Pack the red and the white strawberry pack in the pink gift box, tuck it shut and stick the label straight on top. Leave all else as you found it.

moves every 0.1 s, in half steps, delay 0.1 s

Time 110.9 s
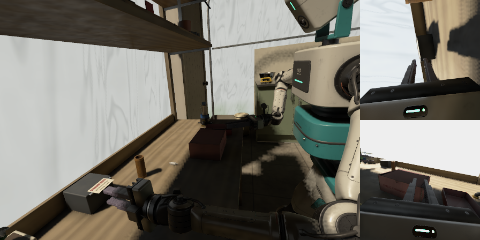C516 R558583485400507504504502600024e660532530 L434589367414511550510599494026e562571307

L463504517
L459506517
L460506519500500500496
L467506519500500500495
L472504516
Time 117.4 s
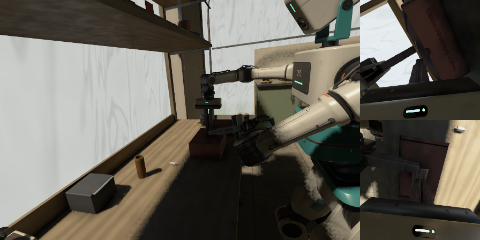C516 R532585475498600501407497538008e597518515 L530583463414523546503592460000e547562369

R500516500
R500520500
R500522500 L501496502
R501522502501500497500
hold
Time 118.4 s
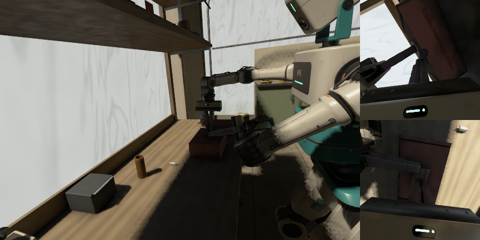C516 R532588475497600500407498538008e597520515 L530585462414525544504590457000e547563369

L499496503503500501510
hold
hold
hold
hold
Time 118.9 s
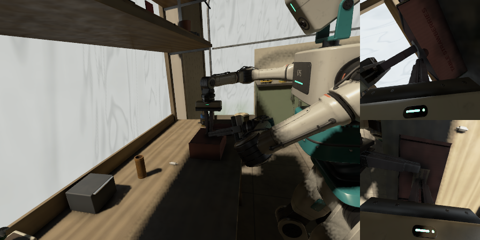C516 R532588475498600500407498538008e597520515 L530584463414525545504591458006e547563369

hold
L499504498
L505498497500502500500
L516490495501502502500
L525484486501502502503
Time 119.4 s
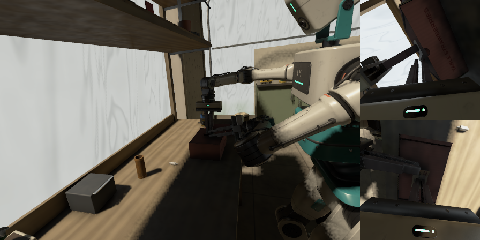C516 R532589475497600501407497538008e597520515 L531584462414524545504591459010e547563369

L531480478502502499516
R501506502 L515468464502506499500
R501496502 L492454455502514499530
R497490492 L478446448502518496500
R490486478 L478444445502518496518e454454411
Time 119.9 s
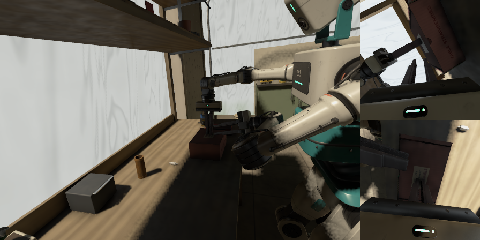C516 R532589475498600501407498538008e597520515 L535577456416523550502592460025e543561362

R490494473 L478444445503516498500e461450408
R491508479 L479446447503516498506e471450404
R495518489 L484454458503514498500e481458417
R498520497 L489468469502510499500e490468437
R500514500 L495482484502506499500
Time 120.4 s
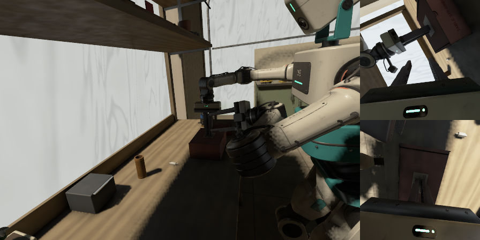C516 R530589470498600501407498538008e593520512 L529561440427524564498593463060e533548337

L497494495
hold
R500514500
R500508500
R499498498
R495490489
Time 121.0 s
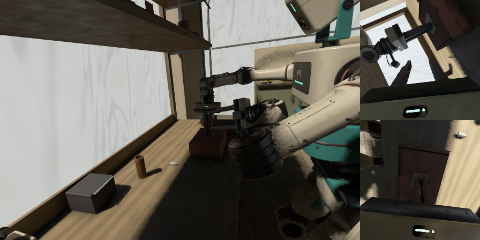C516 R530589470498600501408498538008e593520512 L529558438429524567497593463060e533545332

R490486478
R491494475
R491508479
R495518489
R498520497
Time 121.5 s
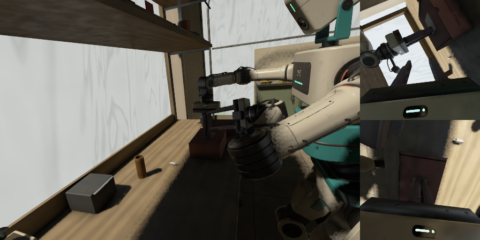C516 R528587465498600501407498538008e590520509 L529558438429524566498593463060e533545332

R500514500
hold
hold
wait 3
L497502502
L494502502
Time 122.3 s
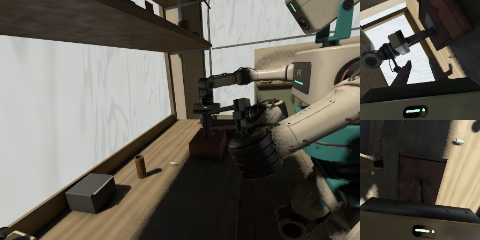C516 R528589464498600501408497538008e590521509 L529558438429524566497593463060e533546332

hold
hold
R500500500
R504484499499500498512
R523462502
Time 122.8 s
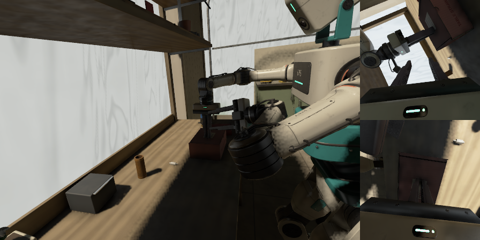C516 R528588464498600501408498538008e589521509 L528559438429524566497593463060e533545332

R544448505500500500529
R562450507e536472534
R573454509500500500535e548472540
R576456510 L500502500
R572458508499500498507
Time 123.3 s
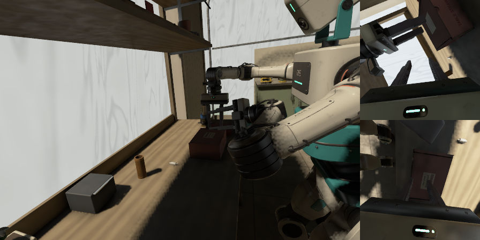C516 R541577466497600501408497538053e598515516 L528559438429524567498593463060e533545331

R555468507
R535480506
R518490502
hold
hold
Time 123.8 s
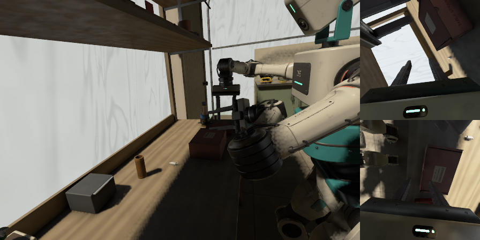C516 R553569467498600500408498538060e606512521 L528559438429524566497593463060e533546332

hold
hold
hold
hold
hold
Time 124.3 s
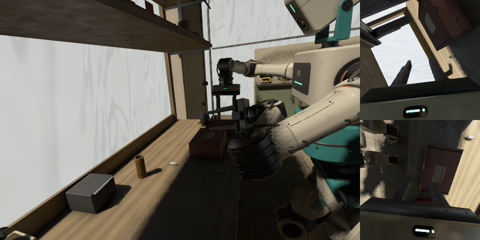C516 R554569467498600500408498538060e606512521 L528559438429524566498593463060e533546332

hold
hold
hold
hold
hold
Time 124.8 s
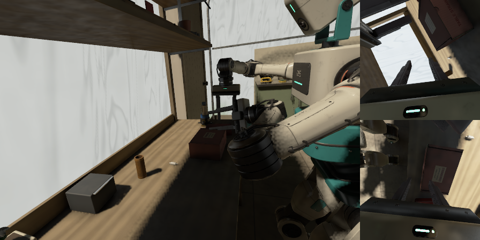C516 R554569467498600500408498538060e606512521 L528559438429524566498593463060e533546332

done
